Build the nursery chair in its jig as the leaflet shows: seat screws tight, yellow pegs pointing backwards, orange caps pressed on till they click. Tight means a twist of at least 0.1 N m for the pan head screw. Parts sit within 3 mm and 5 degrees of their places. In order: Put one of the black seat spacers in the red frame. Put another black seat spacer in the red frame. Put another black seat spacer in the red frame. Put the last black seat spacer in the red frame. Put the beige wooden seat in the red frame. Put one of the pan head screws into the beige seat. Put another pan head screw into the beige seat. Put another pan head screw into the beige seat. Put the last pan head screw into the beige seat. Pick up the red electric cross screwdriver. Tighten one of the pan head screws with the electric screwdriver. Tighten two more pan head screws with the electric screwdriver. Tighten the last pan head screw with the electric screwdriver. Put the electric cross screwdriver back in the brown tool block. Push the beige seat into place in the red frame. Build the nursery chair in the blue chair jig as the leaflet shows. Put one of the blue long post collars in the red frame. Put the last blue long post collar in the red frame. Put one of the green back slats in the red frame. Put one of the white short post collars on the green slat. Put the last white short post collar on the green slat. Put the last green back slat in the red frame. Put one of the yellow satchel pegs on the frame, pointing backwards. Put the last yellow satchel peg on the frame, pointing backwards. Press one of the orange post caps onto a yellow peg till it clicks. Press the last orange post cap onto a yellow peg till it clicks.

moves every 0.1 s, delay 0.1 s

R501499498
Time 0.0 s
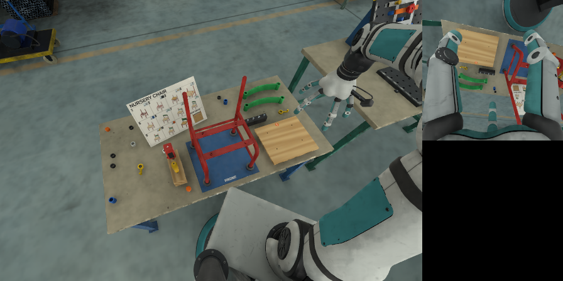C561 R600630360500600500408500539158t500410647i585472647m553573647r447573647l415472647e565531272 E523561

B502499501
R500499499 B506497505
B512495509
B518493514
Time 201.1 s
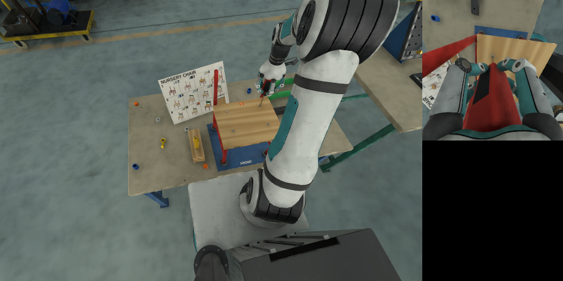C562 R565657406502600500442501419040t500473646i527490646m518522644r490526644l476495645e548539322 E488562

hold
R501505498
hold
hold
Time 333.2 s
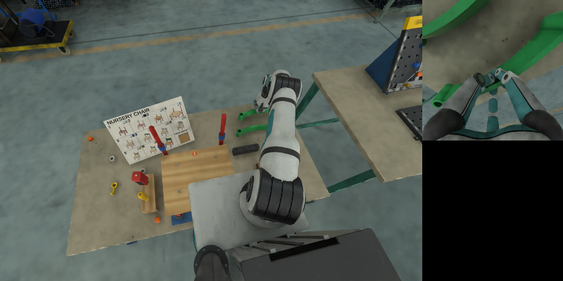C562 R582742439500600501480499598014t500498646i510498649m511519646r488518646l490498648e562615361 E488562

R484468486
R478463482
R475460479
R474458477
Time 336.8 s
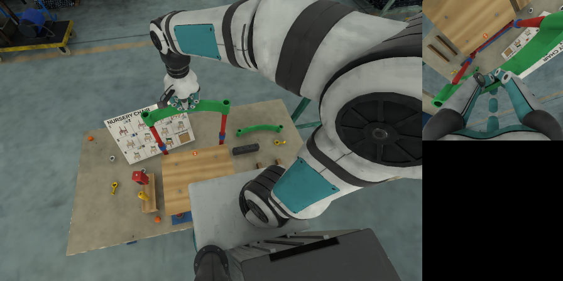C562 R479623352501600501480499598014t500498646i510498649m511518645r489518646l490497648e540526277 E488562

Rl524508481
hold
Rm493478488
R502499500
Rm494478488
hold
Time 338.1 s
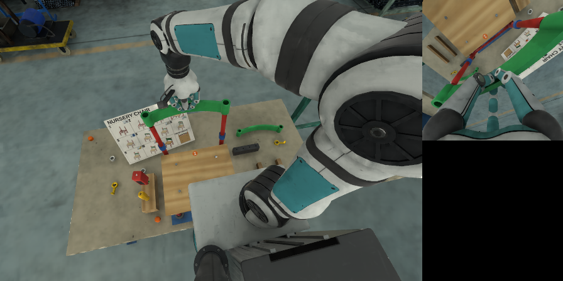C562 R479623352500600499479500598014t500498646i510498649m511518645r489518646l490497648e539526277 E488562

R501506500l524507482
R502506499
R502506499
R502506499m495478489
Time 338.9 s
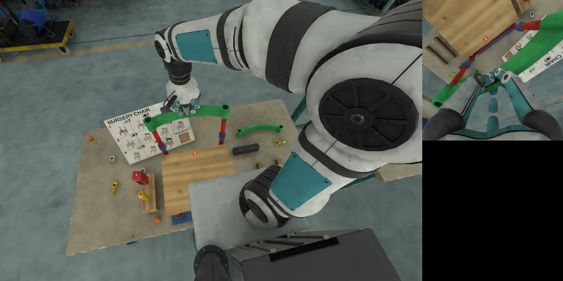C562 R479630352500600498478502598014t500498646i510498649m511518646r489518646l490497648e537526280 E488562

Rr506479489l524507482
hold
R502499500
R502500500l524508482
R502507500i472509479l524507482
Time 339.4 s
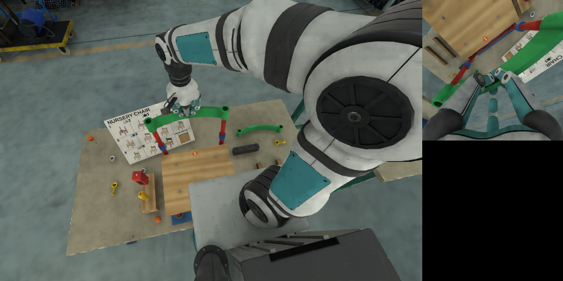C562 R479631352500600498478502598014t500498646i510498649m511518646r489518646l490497648e537526280 E488562

R501515499
R501525499l524508482
R501531500
R501534500
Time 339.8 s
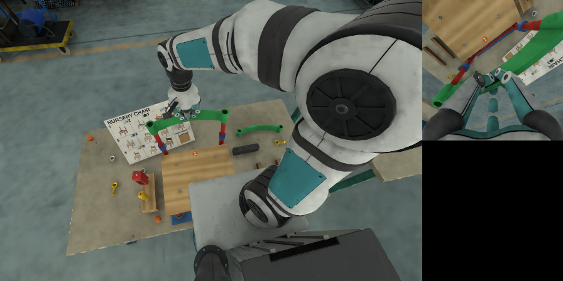C562 R479638352500600498478502598014t500498646i510498649m511518646r489518646l490497648e535527283 E488562

R501533500
R502534499l524507482
R502532499
R501526499
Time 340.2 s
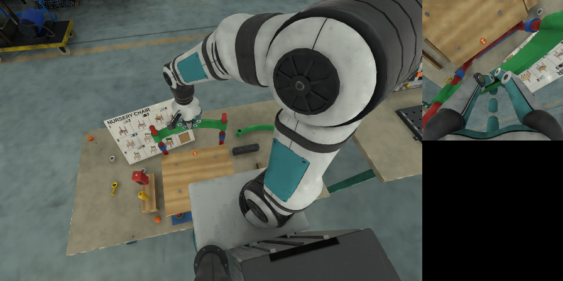C562 R479653352500600497478503597014t500498646i510498649m511518646r489518646l490497648e529528290 E488562

R501518499m496478489l524508482
R501512499l524507482
R502507499
R502503499l524508482
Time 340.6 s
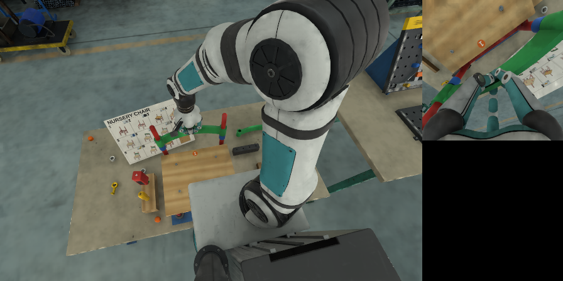C562 R479663351500600497478502597014t500498646i510498649m511518646r489518646l490497648e525530295 E488562

Ri473508480l524507482
Rr505480490
hold
R501499499
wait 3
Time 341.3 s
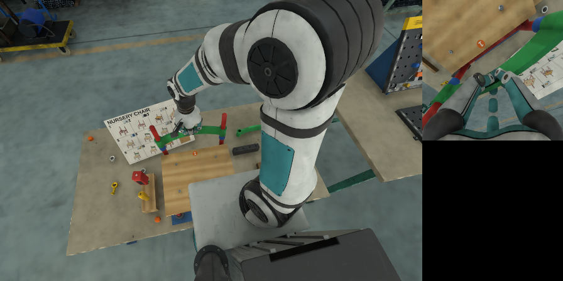C562 R479663351500600498478502598014t500498646i510498649m511518646r489518646l490497648e525530296 E488562

Rt500513492i476507484m495482491r506483492l521506486
Rt500505497i489503494m498492497r502492497l509503495
Rt500499500i500500499m501500500r500499500l499500500
Ri501500499r499500500
Rm501500500r499500500
Rt500499500i500500499m501500500r499500500l500500499
Rt500498500i501500499m502501500r498501500l499500499
Rt500493500i504499498m505504499r495504499l495499498
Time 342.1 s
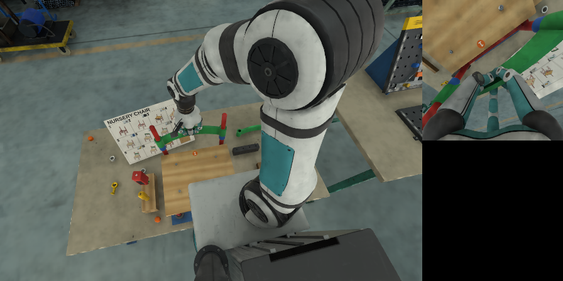C562 R479663351500600498478502598018t500496646i513496650m511521646r488520647l487496649e525530296 E488562

Rt500486501i508497497m509508499r492508499l493498498
Rt500484501i509497498m510510500r491510500l491497499
Rt500483501i511496499m509510501r492510501l490496500
Rt500486500i511496500m507509501r493509501l490496500
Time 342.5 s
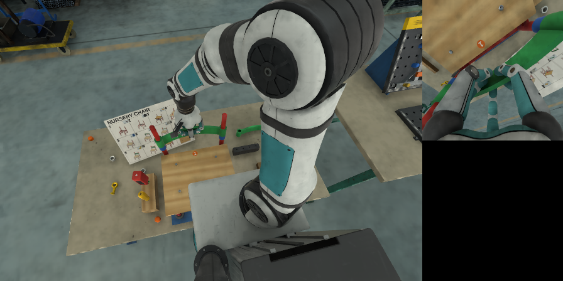C562 R479663351500600498478502598039t500484647i519494647m519527645r482527646l481494647e525530296 E488562

Rt500487500i511496500m506508501r493508500l490496500
Rr496505500
Rm502502500r498502500
Rm500499500
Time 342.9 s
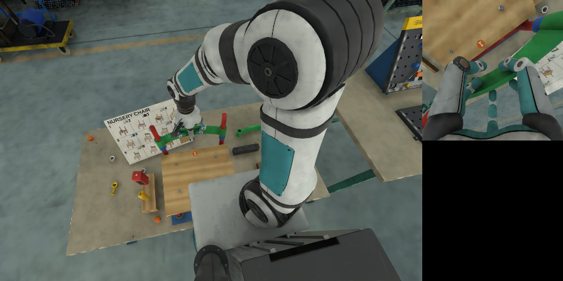C562 R479663351500600498478502598066t500468647i531490647m526537647r474536647l470490647e525530296 E488562

Rm499498500r501498500l499500500
Rm498498500
Rm498498500r502497500
Rm498498500
Rm498498500r502497500
R502494500m498497500
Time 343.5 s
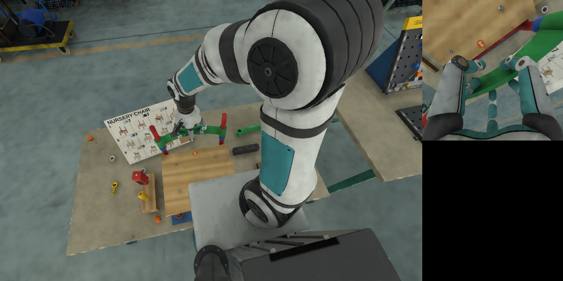C562 R479663351500600498478502598063t500466647i533490647m525534647r475534647l468490647e525530296 E488562

R502487500r502497500
R501479499m498497500
R499474499r502497500
R493476503m498497500r502497500
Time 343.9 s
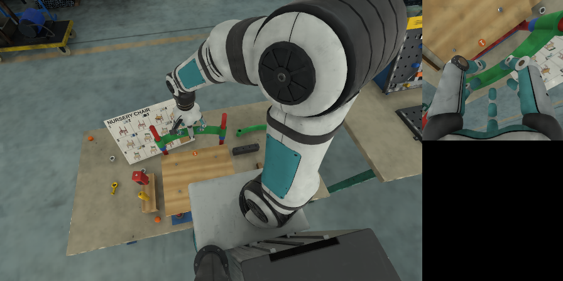C562 R479657351500600498478502598058t500466647i533490647m523531647r477531647l468490647e527529293 E488562

R485482508r502497500
R473491513m498497500r502498500
R464498517t500499500m499498500r501499500l499500500
R460505519500501500500
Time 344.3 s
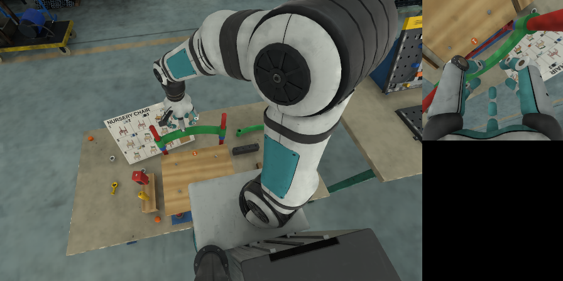C562 R469651356500600498478502598053t500466647i533490647m521528647r479528647l468490647e526529293 E488562

R460510519
R462513517501502501500
R466513515
R474511511501502501500
